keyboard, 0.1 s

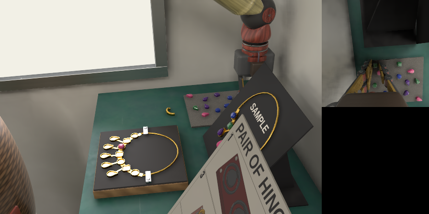R 216 540 765, 0 100 -7, -100 0 -4, 22. Camera 567, -3 55 83, 100 6 0

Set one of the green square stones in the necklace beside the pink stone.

> x11
